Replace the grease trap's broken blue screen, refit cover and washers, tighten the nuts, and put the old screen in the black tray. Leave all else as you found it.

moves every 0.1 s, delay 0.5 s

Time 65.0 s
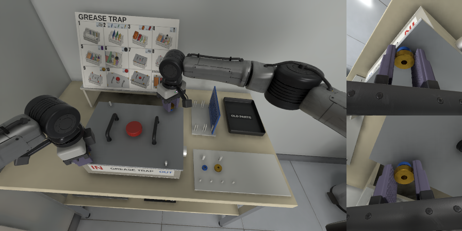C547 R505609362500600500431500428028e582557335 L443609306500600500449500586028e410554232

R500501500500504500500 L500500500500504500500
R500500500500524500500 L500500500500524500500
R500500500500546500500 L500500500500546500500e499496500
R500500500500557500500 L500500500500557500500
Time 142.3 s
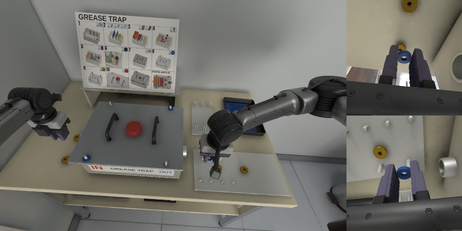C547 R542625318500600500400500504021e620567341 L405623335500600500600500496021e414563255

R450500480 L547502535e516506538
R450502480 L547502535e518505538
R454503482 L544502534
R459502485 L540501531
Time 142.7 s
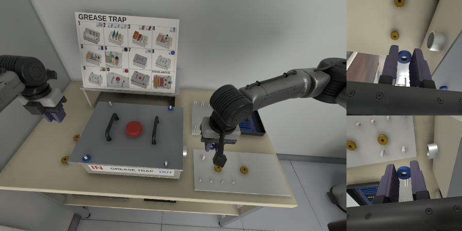C547 R537604316500600500400500504021e614555343 L412603340500600500600500496021e415558258

R471502489 L530501522
R483502493 L518501513
R492501497 L508501506
hold
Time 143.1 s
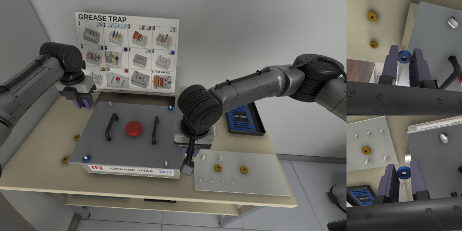C547 R517602309501600500400501504021e592554339 L432602354500600500600500496021e421560274

hold
hold
R500501500 L500501500
R500503500 L499503501
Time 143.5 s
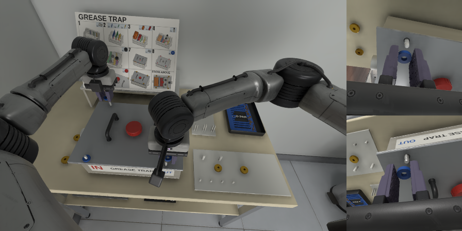C547 R504603304500600500400500504021e579555334 L445603364500600500600500496021e428561284

R501505500 L499505501
R501505500 L500505500
R500505500 L500505500
R499506501 L500506500
R500506501 L500506500
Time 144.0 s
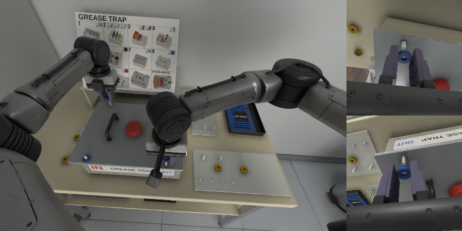C547 R503603304500600500400500504021e579555334 L446603365500600500600500496021e429561285

R500505500 L500506500
R500505500 L500506500
R500506500 L500506500
R500506500 L500505500
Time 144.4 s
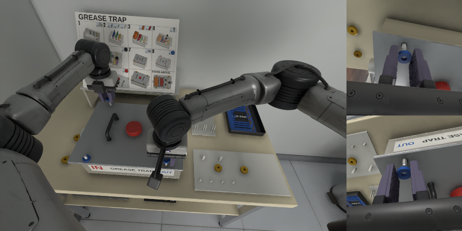C547 R503605304500600500400500504021e579556334 L445605365500600500600500496021e429562285

R500506500 L500506500
R500506500 L500505500
R500505500 L500505500
R500505500 L500505500
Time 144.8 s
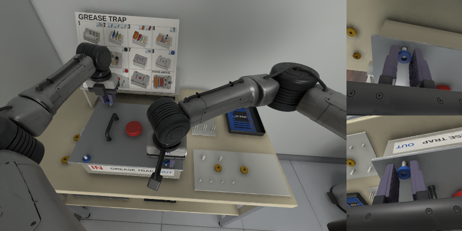C547 R503607304500600500400500504021e579558334 L445607365500600500600500496021e429563285

R500505500 L500506500
R500504500 L500505500
R500502500
hold
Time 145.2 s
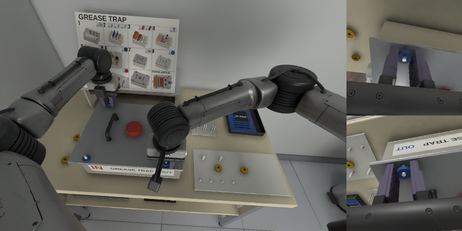C547 R503610304500600500400500504021e579559334 L445610365500600500600500496021e429564285

hold
L500500500
hold
hold
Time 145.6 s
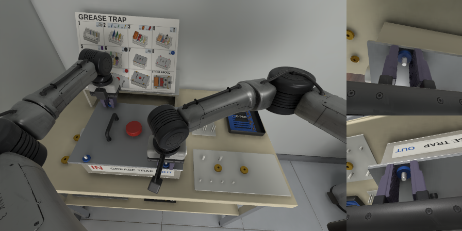C547 R503612304500600500400500504021e579560333 L445612365500600500600500496021e430565285

hold
R500501500500500500515 L500500500500500500515
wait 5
R500497500 L500497500
R500489500 L500491500
R502481500 L499484500
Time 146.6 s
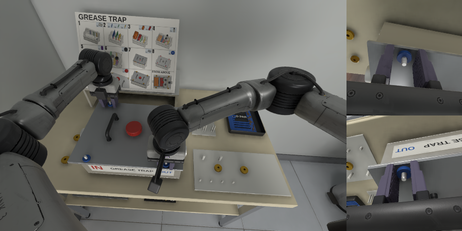C547 R503612304500600500400500504026e579560333 L445612365500600500600500496036e430565285

R505476502 L497478499
R515478505500500500508 L490477496500500500508
R532486509 L475485489
R547495513 L462494483
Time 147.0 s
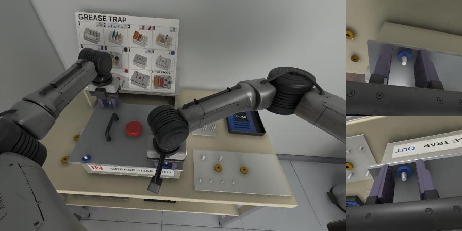C547 R503611304500600500400500504036e579560333 L445611365500600500600500496036e430565285

R555499515 L454499479
R557500516 L451500478
R558501517 L449500477
R557503516 L452506479e490496481
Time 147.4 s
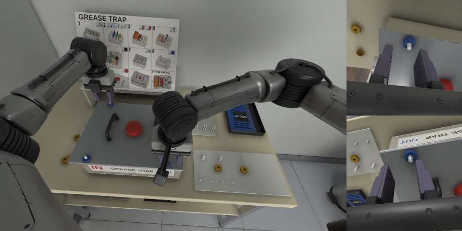C547 R508602305500600500400500504036e582555335 L442602364500600500600500496036e428562284

R556509515 L459520482e493500485
R548520513 L470535486
R532538509 L483547492
R516552504e516526494 L492552497
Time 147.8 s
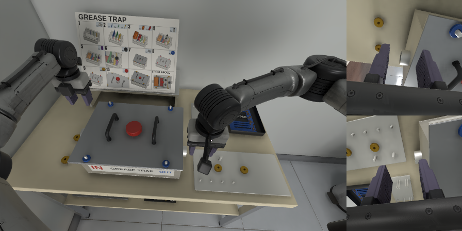C547 R531601311499600500400499504044e604555342 L422601355500600500600500496044e422560275

R505559501 L497554499
R501557501 L500553500
R500551500 L501547500
R500543500 L501537500
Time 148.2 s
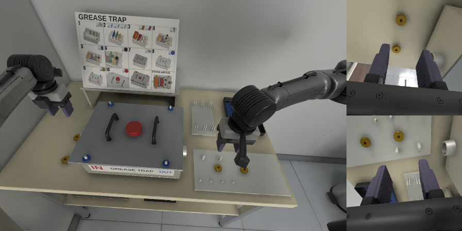C547 R553607317500600500400500504044e629557342 L406612349500600500600500496044e419561268

R500530500 L500525500
R500518500 L499515501
R500507500 L500506501
hold
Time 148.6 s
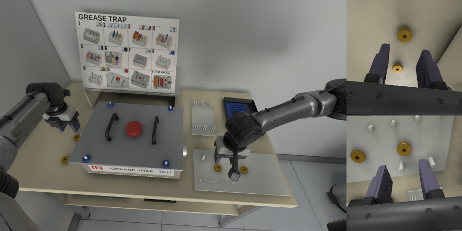C547 R555632317500600500400500504044e633570339 L405635348500600500600500496044e422570270

L500500500
hold
R500502500 L500502500
R500507500 L500507500
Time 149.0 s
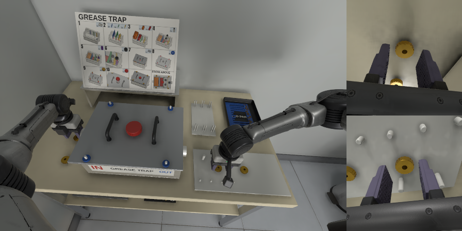C547 R555643317500600500400500504044e632578337 L405645348500600500600500496044e425576272

R500511500 L500511499
R500513500 L500513499
R500510500500500500460 L500510499500500500460
R500505500500500500460 L500506500500500500460
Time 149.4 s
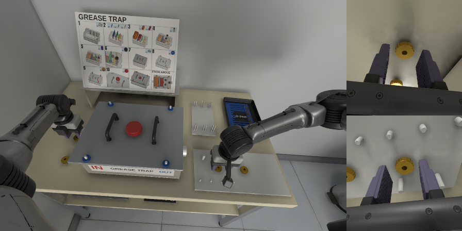C547 R555643317500600500400500504044e632578337 L405645348500600500600500496044e425576272

R500502500500500500460 L500502500500500500460
L500500500500500500461
R500500500500500500464
hold
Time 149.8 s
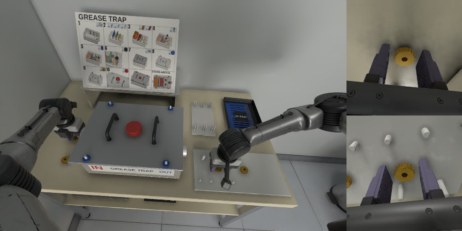C547 R555648317500600500400500504044e632580336 L405649348500600500600500496044e426578273

R500497500 L500496500
R500490500 L500487501e495490498
R499479500500498500500 L500473501
R499464501500494500500 L499455501
